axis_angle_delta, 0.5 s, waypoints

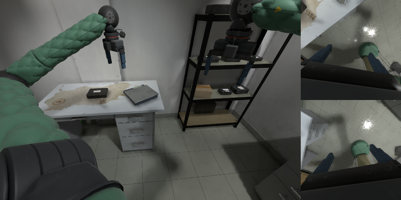R 630 125 683, 0 0 -100, 0 -100 0, 110. L 510 623 653, 0 0 -100, 0 -100 0, 110. Camera 129 63 875, 62 52 -58, 64 -77 0

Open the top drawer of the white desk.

right position: -0.1 0.0 0.1; rotation: 0.71 -0.70 0.04 0.1
left position: -0.3 -0.4 -3.6; rotation: 0.69 -0.52 -0.50 5.9; gripper: 7.4
